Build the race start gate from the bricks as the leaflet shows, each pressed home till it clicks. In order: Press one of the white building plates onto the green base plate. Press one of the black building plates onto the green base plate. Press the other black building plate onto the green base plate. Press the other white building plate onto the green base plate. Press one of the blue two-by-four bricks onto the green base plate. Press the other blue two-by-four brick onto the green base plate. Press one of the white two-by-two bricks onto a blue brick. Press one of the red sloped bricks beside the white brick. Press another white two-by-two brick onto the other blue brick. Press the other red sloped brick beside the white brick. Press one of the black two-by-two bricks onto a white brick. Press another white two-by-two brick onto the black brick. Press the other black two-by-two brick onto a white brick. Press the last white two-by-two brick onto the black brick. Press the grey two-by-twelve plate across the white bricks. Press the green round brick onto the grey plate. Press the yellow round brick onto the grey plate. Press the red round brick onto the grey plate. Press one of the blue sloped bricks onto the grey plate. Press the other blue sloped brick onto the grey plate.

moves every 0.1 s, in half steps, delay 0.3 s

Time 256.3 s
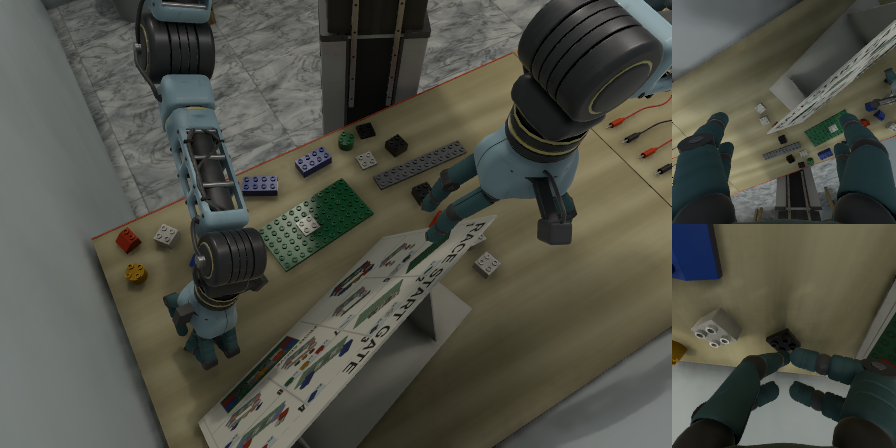C561 R446689303461590479559507420000t501500632i519513605m481513605r481487606e445623386 L542615315500600500400500496112t519566631i519434631m481434631r481566631e606576354

R493492486528452471500
R493496486528452471500
R495502488527456473500
R495506490523462477500
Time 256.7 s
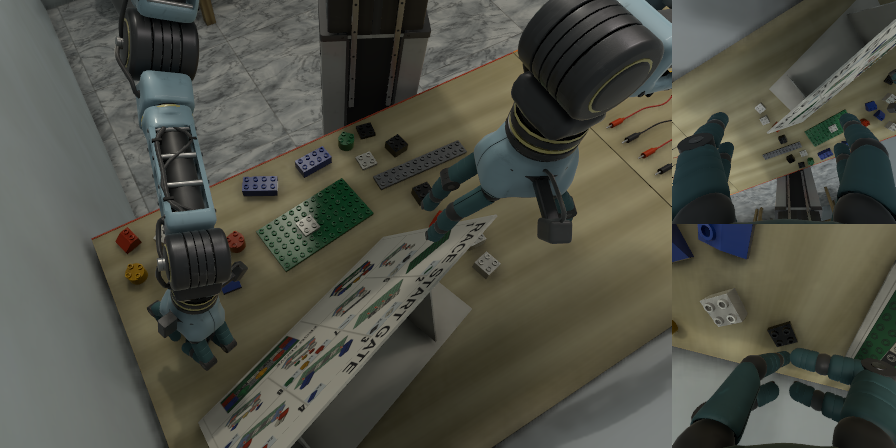C561 R445686301478596484577507437000t501500632i519513605m481513605r481487606e440620384 L542615315500600500400500496112t519566631i519434631m481434631r481566631e606576354

R495506493516470482500
R498504496511480488500
hold
hold
